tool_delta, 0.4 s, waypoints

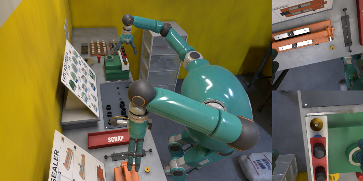R -33 673 1242, -4 100 1, -98 -4 -20, 126, tips 0 -75 145, 12 74 147, -12 74 146. L 35 561 392, 0 100 0, 8 0 100, 126, tips 0 75 145, 12 -74 147, -12 -74 147. Base. Camera 862, 4 63 78, 100 -7 0

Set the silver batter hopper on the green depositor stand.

R624550456503501464500t500500500i500500500m500500500 L500500500 B500500500
